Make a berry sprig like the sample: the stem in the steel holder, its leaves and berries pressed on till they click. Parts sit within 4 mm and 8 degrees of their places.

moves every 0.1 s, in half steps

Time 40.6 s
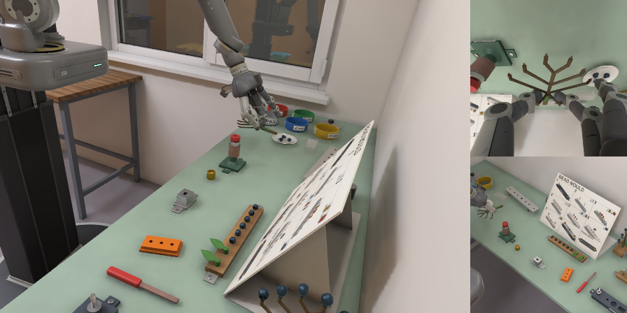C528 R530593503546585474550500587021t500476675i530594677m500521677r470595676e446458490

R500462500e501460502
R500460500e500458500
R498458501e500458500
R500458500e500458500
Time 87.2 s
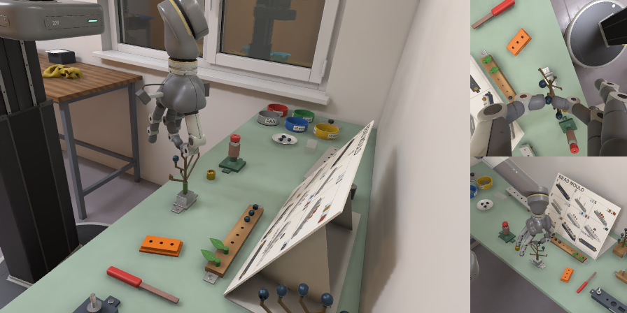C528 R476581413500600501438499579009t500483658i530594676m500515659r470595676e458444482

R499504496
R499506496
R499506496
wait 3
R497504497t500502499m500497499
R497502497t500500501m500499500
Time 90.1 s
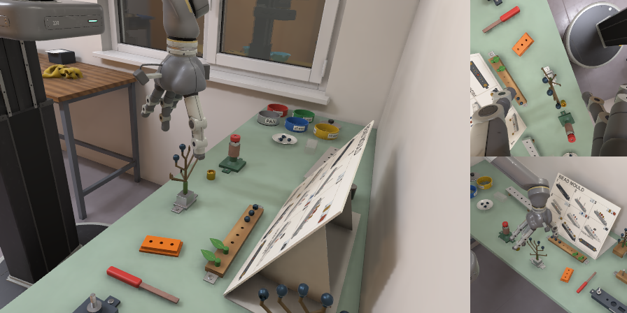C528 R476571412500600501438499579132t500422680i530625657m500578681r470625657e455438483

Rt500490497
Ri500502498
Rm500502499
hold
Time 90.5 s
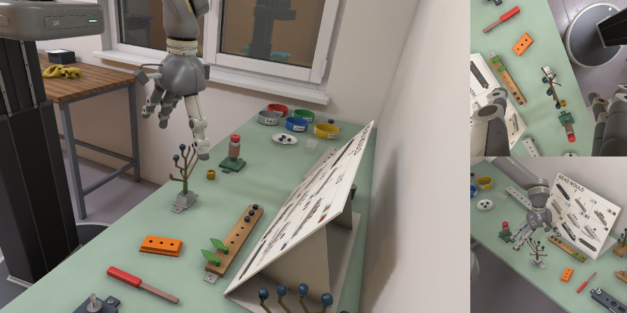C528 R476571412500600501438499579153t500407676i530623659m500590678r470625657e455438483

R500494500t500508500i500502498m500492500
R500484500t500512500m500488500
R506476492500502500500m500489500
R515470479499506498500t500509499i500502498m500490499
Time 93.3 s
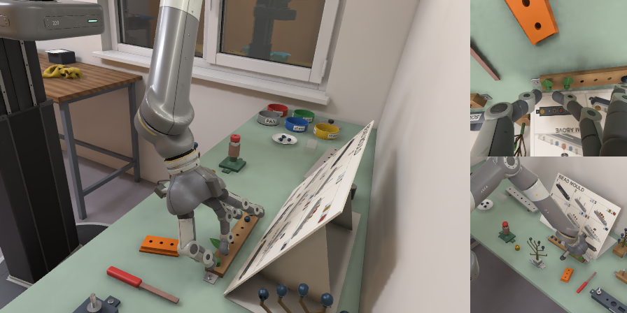C528 R501611364540589478556495583018t500476676i530621660m500517677r470625657e467473441

Rt500503500i500504497m500502500r500500499
Rt500501500m500499500r500501499
Rt500501500m500504501
hold
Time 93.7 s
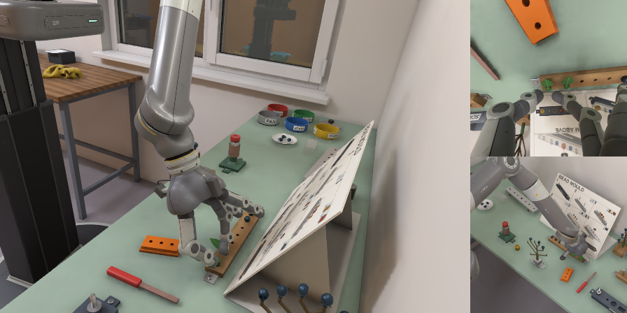C528 R502611364540589478556495583015t500478675i530624658m500516677r470624657e467473441

hold
R500508500
R500516500498500501500
R500516500
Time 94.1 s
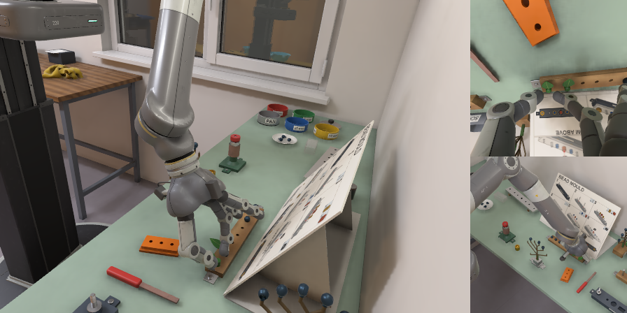C528 R501612364540589478556495583017t500478675i530625657m500518678r470625657e467475441

R500512500
R500508500
R500504500
R500502500
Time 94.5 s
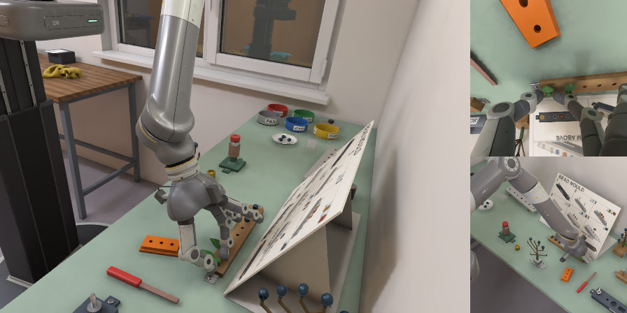C528 R502614364540589478556496583017t500478675i530625657m500518678r470625657e467476441

hold
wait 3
Rt500504500m500496500
hold
hold
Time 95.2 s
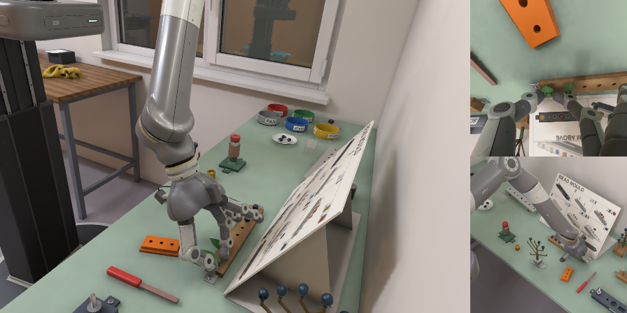C528 R502614364540589478556496583013t500481675i530625657m500517678r470625657e467476441

Rt500504500m500496500
Rt500501500m500497499
Rt500503499i500495504m500493498r500495504
Rt500504498i500493506m500491496r500493506
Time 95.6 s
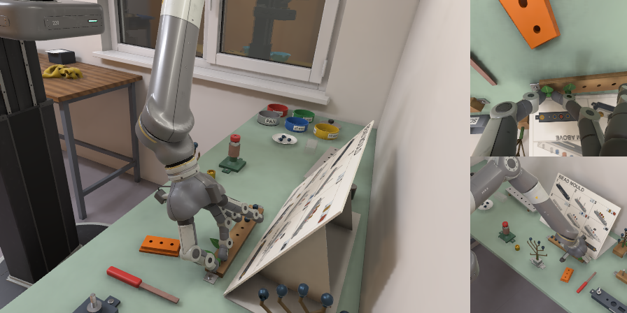C528 R502614364540589478556496583009t500483676i530624658m500515678r470624658e467476441

Ri500493506m500493497r500493506
R500498500t500503499i500492506m500495498r500492506
R500494500t500501500i500492506m500499500r500492506
R500490500i500493505r500492505
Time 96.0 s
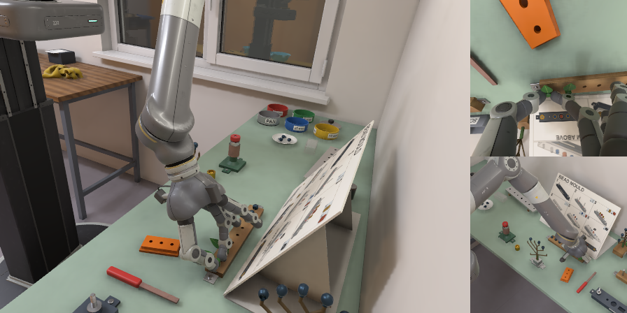C528 R501614364540589478556496583008t500483675i530614665m500514677r470614665e467476441

R500488500i500494504r500494504
R500484500t500502499i500497502m500497499r500497502
R500480500i500499500
R495470505500498500500r500501499
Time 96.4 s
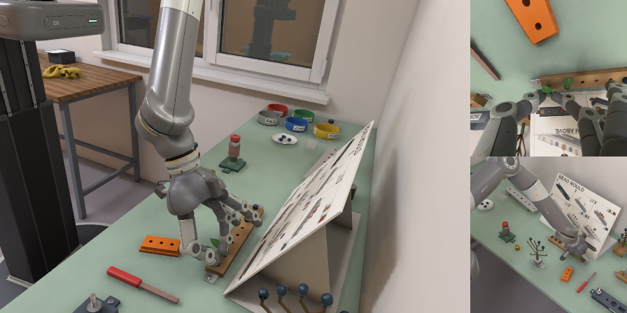C528 R501611364540589478556496583008t500483675i530609669m500514677r470609669e467473442

R491456513500496500500i500501499
R485438521500492500500
R478420526500482500500
R471410532500474500500e481420522
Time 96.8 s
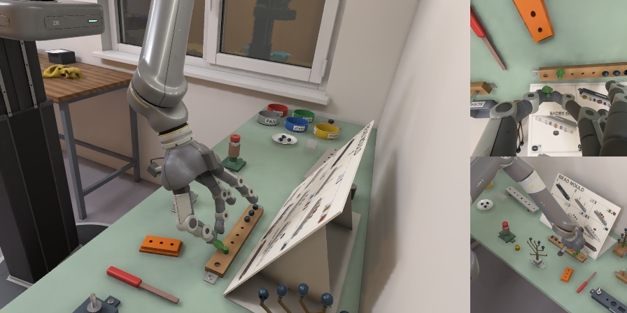C528 R498597368542589480549496587008t500483675i530610668m500514677r470610668e465460445

R466410536502472501500t500503499m500496499r500500501e477420523
R461412539502470501500i500498501m500495498r500498502e474424519
R455416543500466500500t500504499i500496503m500494498r500495503
R448426547500466500500i500493504m500494498
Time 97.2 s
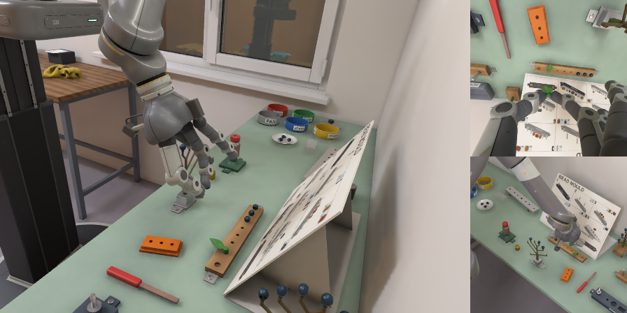C528 R490577377545589490528496596007t500483675i530608669m500513677r470608670e459443450

R441438553501466502500t500505499i500493504m500493498r500495503
R435460560502466501500t500505498i500492504r500493504
R429486568502466499500i500493504r500492504
R433516567500466500500t500505498i500494503m500493497e499500502
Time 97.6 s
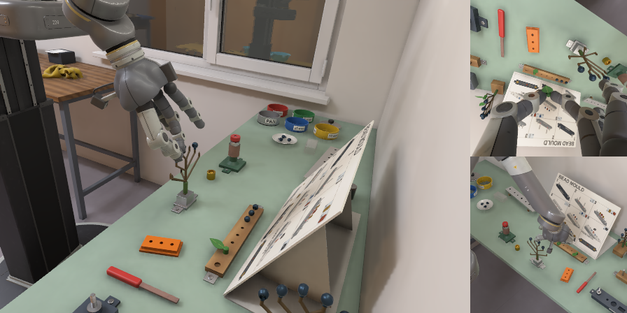C528 R475568390546589502503496600006t500484675i530600674m500513678r470600674e453432452

R445544568501468502500r500495502e516528498
R462564568502470501500e527546493
R476574566502472499500
R489572561500478500500t500504499m500494498
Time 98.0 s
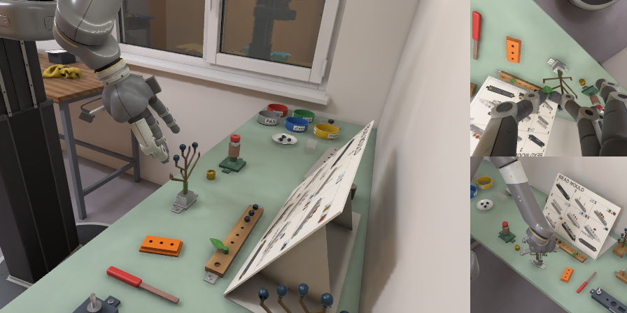C528 R466581405545589513480496598006t500484675i530596676m500513677r470596676e458441452

R504562553500488500500m500493498
R511546541t500505498
R512530522
R510518508m500494498
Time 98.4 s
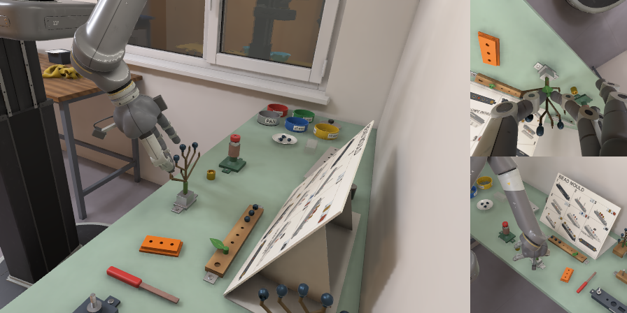C528 R468592414544589515475496597006t500484675i530596676m500513678r470596676e462449454

R508510500t500503499i500504498m500496498r500504498
R506506498t500502499i500508496r500508496
Ri500510495r500510495
Ri500509495r500509495
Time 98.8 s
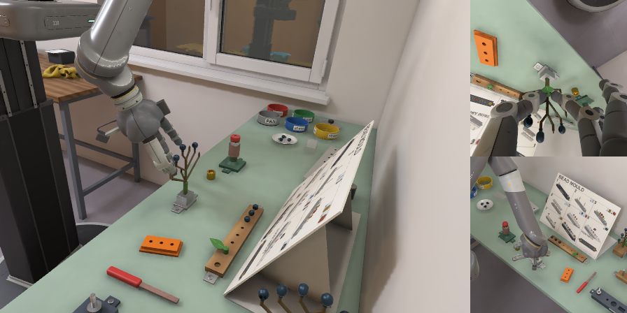C528 R469593414544589515475496597008t500484675i530603672m500514678r470602672e462450454

hold
Ri500504497m500496499r500505497
hold
hold
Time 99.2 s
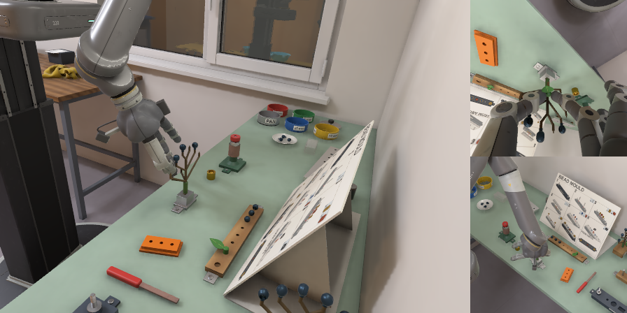C528 R469593414544589515475496597008t500483675i530609669m500514678r470609669e462450454

hold
R504498499503500503500
R506498498507498504500
hold
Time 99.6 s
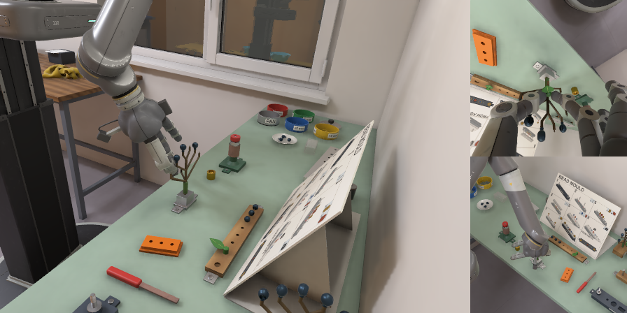C528 R470593414542589517474493596008t500483675i530609668m500514678r470610668e462449453

R500502500
R498504501
R500504500
R500504500
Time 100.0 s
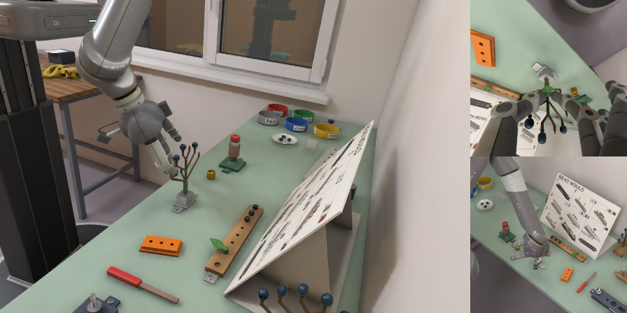C528 R470594414542589518474493596008t500483675i530609668m500514678r470610668e462450452

R500504500
R498504501
R498506499
R497506497
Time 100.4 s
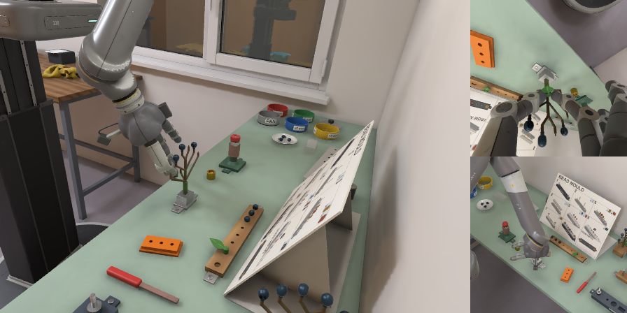C528 R469595414542589518474493596008t500483675i530609668m500514678r470610668e462451452

R498504499
R498504499e505508505
R498506499i500501500m500494498
Rt500503499i500500501m500493497r500499501
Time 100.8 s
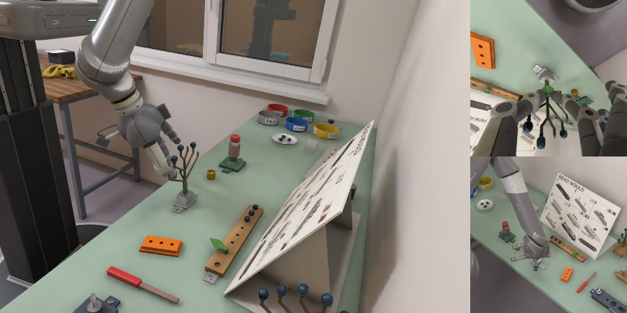C528 R469595414542589518474493596008t500484675i530610668m500514678r470610668e463452452

Rt500504499i500497502m500492497r500497502
Ri500494504r500494503
Rt500505499i500493504m500491497r500494504
Ri500492504r500492504
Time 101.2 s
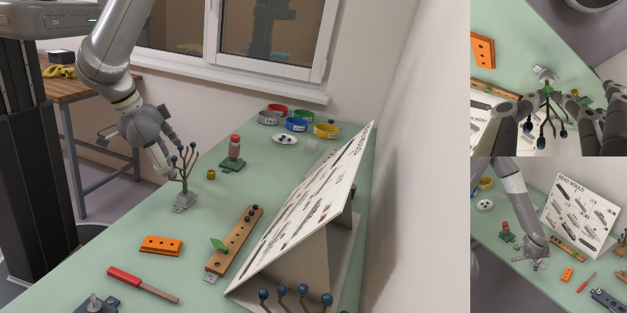C528 R469595414542589518474493596007t500484675i530605671m500514678r470605671e463452452

Ri500493504r500492504
Rt500503499i500496502m500493498r500496502
Rt500501499i500502499m500497499r500503499
R500502500t500499500i500505498m500501500r500506497
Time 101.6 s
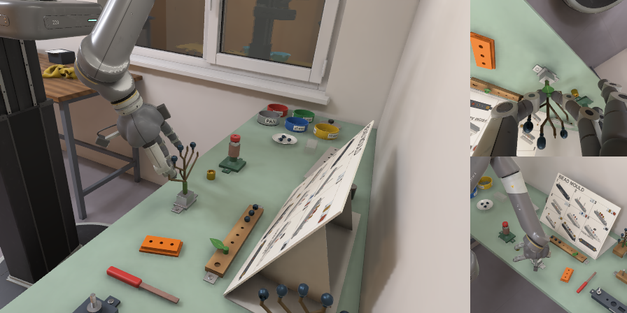C528 R469595414542589518474493596007t500484675i530600674m500514678r470600674e463452452

R500500500t500497500m500502500
R500498500t500496500i500502499m500503500
R495490497t500497500
R490480494
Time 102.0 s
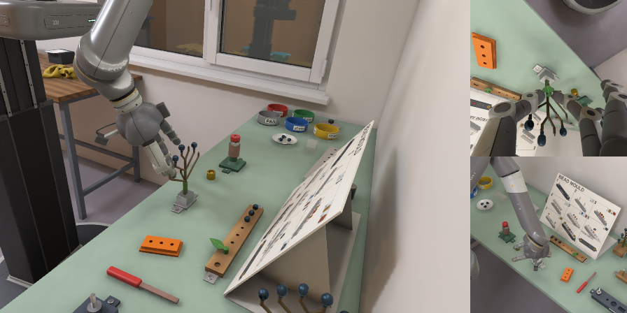C528 R468594413542589518474493596014t500481675i530604672m500517678r470604672e463451452

R490466486501502502500i500506496m500501500r500506497
R495452474t500499500i500513491r500513492
R506436459500508506500i500515489r500515490
R517426446497514511500i500514490r500511492e474446526
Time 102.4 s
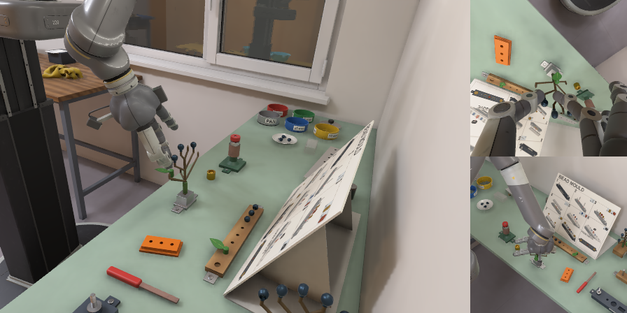C528 R468582406540590516479492597015t500480675i530616663m500518678r470618663e459442452

R538434440495516512500i500509493r500506495e481460532
R560454437495518514500i500506496r500505495e492482525
R577484438496520516500e508512516
R584510443496520516500r500503497e522536513
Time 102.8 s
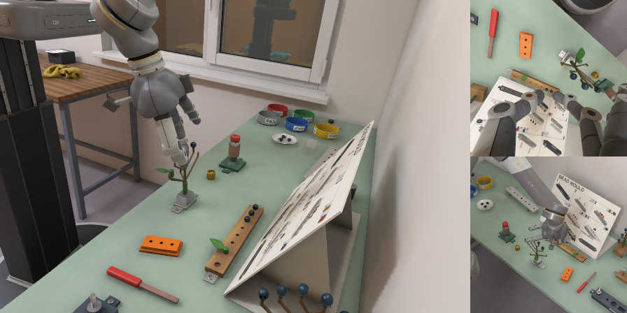C528 R482574392531595508493494600015t500480675i530624657m500518678r470623658e457438457

R585532453493520514500e531558506
R580548458493520514500i500501499e534572503
R572564460493520514500
R564574460495518512500
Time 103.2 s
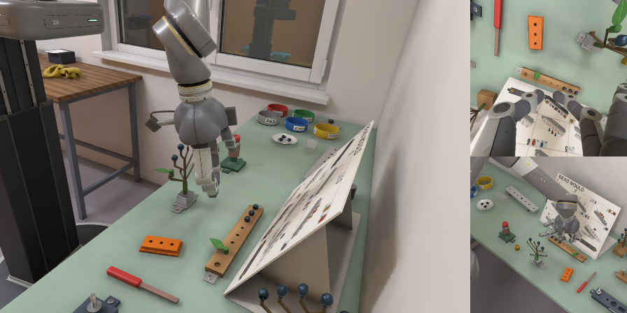C528 R498586383521598500509498600015t500480675i530623658m500518678r470624657e464454457

R552582462495518512500i500502498
R540586463494516510500
R524580467495510505500
R511570472499506502500
